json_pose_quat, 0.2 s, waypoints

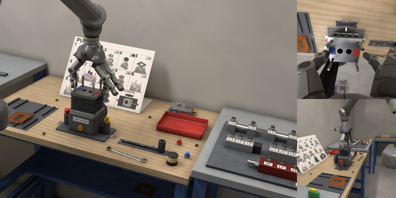R 536 -109 978, -2 0 -100, 20 -98 -1, 104, tips 0 -65 176, 30 123 159, 0 63 178, -30 124 157. Base. Camera -695 -1052 1596, 81 44 -39, 51 -86 9
{"arm": {"position": [0.536, -0.109, 0.978], "rotation": [0.003, -0.995, -0.100, 0.010], "gripper": 0.104, "thumb": [0.000, -0.065, 0.176], "index": [0.030, 0.123, 0.159], "middle": [0.000, 0.063, 0.178], "ring": [-0.030, 0.124, 0.157]}, "base": [0.000, 0.000, 0.000]}

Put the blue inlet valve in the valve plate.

{"arm": {"index": [0.030, 0.125, 0.157], "ring": [-0.030, 0.125, 0.157]}}
